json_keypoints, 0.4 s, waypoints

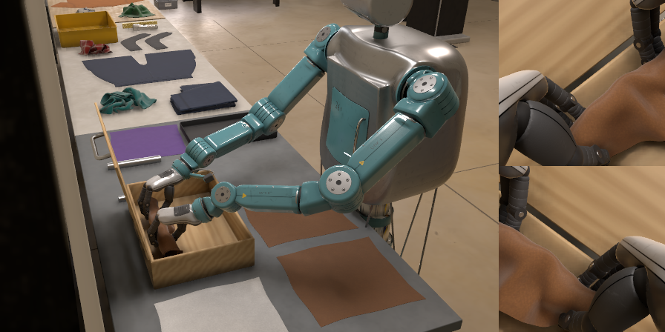R 682 -68 899, 38 21 -90, 91 8 40, 16, tips 16 25 124, 20 58 126, 2 54 126. L 682 53 898, 36 -21 -91, -91 13 -39, 21, tips 19 -21 125, 22 -59 127, 1 -56 126. Base. Camera 861 1183 1736, -31 -82 -48, -94 35 0
{"right": {"points": [636.6, -93.5, 1007.0, 665.1, -69.4, 891.5, 698.0, -66.6, 905.8], "thumb": [16.0, 25.2, 124.2], "index": [20.4, 58.4, 126.0], "middle": [2.0, 53.9, 126.0]}, "left": {"points": [638.9, 78.5, 1007.0, 663.2, 55.8, 889.9, 700.9, 50.4, 906.1], "thumb": [18.5, -21.1, 125.1], "index": [22.4, -58.9, 126.6], "middle": [1.4, -56.2, 125.9]}, "base": [0.0, 0.0, 0.000]}

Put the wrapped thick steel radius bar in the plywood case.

{"right": {"points": [626.6, -93.5, 996.1, 661.8, -69.0, 883.5, 681.2, -67.4, 891.9], "thumb": [19.8, 63.9, 109.0], "index": [19.2, 31.8, 113.5], "middle": [4.6, 40.3, 118.3]}, "left": {"points": [628.7, 79.2, 996.5, 659.7, 55.7, 882.1, 684.1, 52.1, 892.7], "thumb": [19.5, -63.8, 108.9], "index": [18.8, -31.5, 113.8], "middle": [4.7, -42.2, 118.7]}, "base": [0.0, -0.1, 0.000]}
